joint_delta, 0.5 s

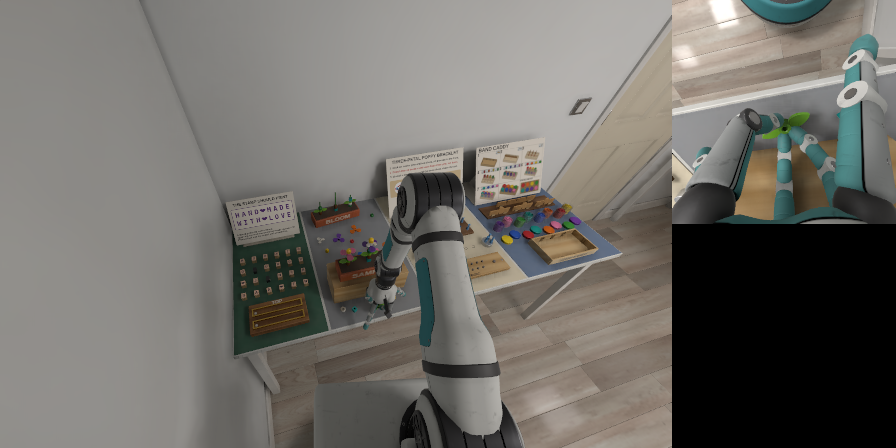R joints 1 59 108 0 13 -38, 513 -7 42, 0 0 -100, 80 60 0, 12, tips 0 -14 147, 102 -33 139, 8 12 147, -8 12 146, -102 -33 138. Torso joints 824. Base. Camera 24 183 1009, 69 -4 -73, -5 -100 0

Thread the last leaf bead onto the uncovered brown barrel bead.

R492331575496591540488t500505498i503499497m500494497r500498500l503502501 B500500500
